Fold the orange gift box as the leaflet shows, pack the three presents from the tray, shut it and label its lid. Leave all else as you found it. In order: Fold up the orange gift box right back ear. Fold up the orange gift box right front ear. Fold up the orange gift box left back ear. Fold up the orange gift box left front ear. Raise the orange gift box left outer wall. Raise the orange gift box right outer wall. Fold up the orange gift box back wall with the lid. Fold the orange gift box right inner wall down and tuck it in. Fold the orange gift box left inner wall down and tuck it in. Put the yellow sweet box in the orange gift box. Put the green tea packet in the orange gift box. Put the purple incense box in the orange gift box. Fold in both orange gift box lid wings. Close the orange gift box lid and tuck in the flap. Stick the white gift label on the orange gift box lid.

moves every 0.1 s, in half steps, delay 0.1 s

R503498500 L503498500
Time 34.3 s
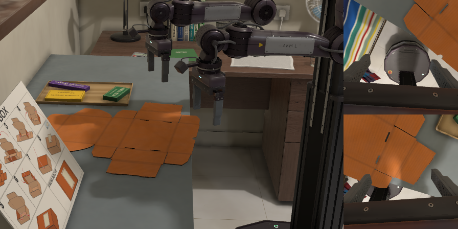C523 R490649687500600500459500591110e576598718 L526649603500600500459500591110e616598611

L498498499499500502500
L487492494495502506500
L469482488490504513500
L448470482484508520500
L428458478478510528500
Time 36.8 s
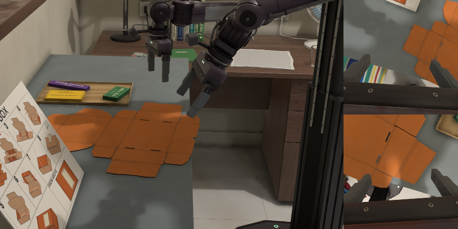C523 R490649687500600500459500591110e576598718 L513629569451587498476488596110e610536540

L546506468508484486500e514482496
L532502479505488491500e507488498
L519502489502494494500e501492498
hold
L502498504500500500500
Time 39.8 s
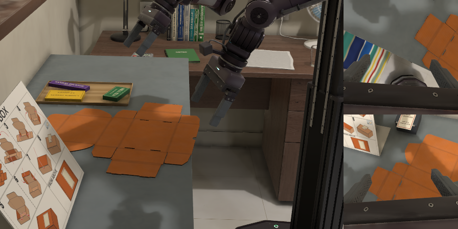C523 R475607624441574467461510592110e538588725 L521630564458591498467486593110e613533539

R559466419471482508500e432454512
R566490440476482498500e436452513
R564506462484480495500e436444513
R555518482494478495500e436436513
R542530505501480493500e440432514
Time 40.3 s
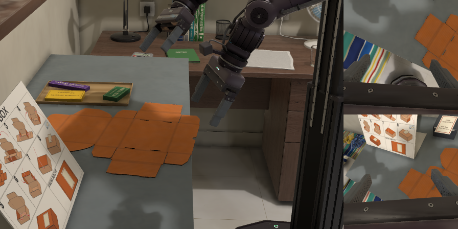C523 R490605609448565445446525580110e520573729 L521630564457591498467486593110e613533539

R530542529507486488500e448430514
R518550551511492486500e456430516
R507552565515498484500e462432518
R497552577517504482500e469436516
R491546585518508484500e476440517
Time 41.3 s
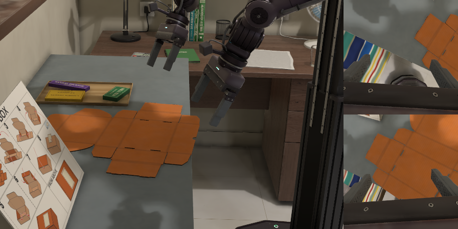C523 R490628645465588467460518590110e505541740 L521630564458591498467486593110e613533539

R490510551511512493500e495478506
R494506536507508495500e498484503
R498504522504504498500e499494502
R501500508e498498499
hold
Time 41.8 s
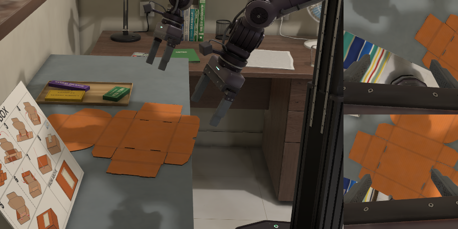C523 R488630653466590474466514593110e505538741 L521629564458591498467486593110e613533539

R502498501
hold
hold
hold
R503498502
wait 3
B500502493
B499507480
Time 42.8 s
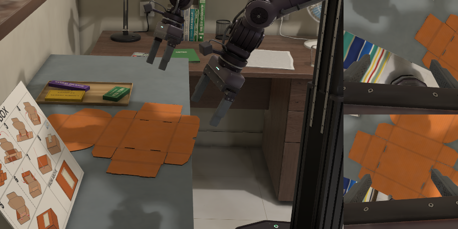C523 R489630654466590475467514593110e505537742 L520630564458591499467486593110e612533539

B498513465
R503498502 B498517452
B498521442
B497523435
B497525430
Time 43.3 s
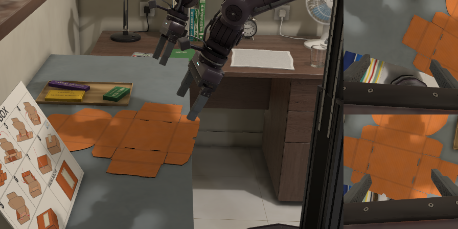C523 R492630669462590482485514598110e526537753 L506629575458591507485486598110e592533532

B497525429
B498525431
B498522436
B498519445
B498515457
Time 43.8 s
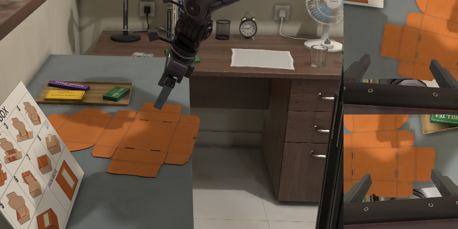C523 R501630688458590492510514599110e554537760 L491630593461591517510486598110e563533531

B499511470
B499505485
hold
hold
hold
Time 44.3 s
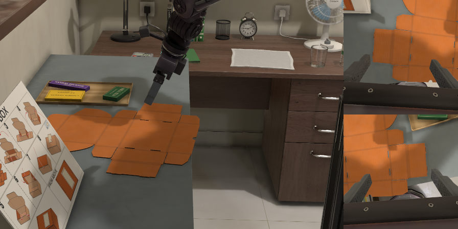C523 R504630692458590494516514598110e561537761 L489630598462591519516486598110e557533531

hold
hold
hold
R503502500 L503502500
R502514501e497516498 L502514501e495516503
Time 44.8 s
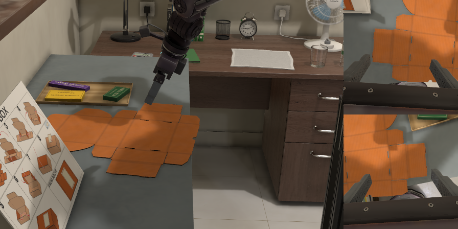C523 R504630692458590494516514598110e561538761 L489630598462591519516486598110e557533531

R503530502e498532499 L503530502e495534503
R502542501e498544499 L502542501e496544502
R502550501e498548496 L502548501e495548503
R502552501e498550496 L502552501e493550505
R503544500e498546499 L502544501e495546503
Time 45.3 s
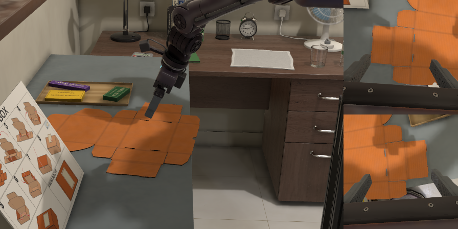C523 R504642692458591494516514598110e561549761 L488642598462591519516486598110e557544531

R503540500e498544499 L503540500e498544503
R502538501e498540499 L503536500e498540503
R503534502e497536498 L503534500e496536502
R503538500e497538498 L502536501e495540503
R503536500e497540498 L502536501e496540502
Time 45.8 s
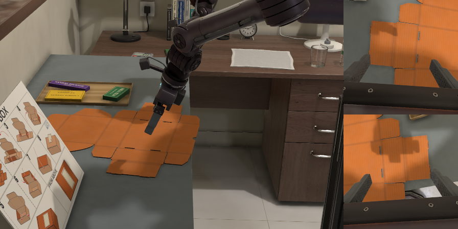C523 R504653692458590494516514598110e561560761 L489653598462590519516486598110e557555531

R502530501e498538499 L503530500e497538500
R502520501e497528500 L502518501e500530500
L502506501
hold
hold
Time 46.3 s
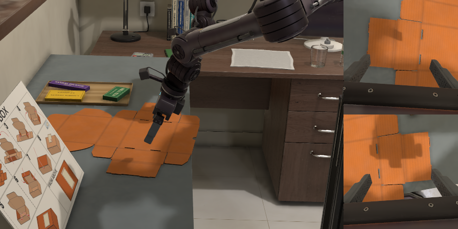C523 R504658692458590494516514598110e561565761 L488657598462590519516486598110e557561531

hold
hold
R486508504501500498460 L493508518500500500460
R467518509502500497460 L482518539500500497460
R447528512505500497460 L469526558500500497460
R435534514507500495500 L462532570500500497460
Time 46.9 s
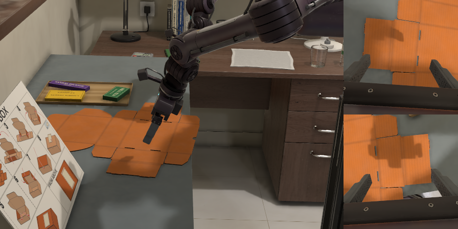C523 R499661693459591495516512598110e558567758 L486660603463591519516486598097e550564537

R431536516507500495500 L462534577498500496460
R431536516507500495500e462512452 L462532577498500496460e440528582
R433536516507500495500e461510446 L463532575500502497460e445524584
R433534516507500495500 L463534575500502497460e453524588
R436534516507500495460 L463534575500500497460
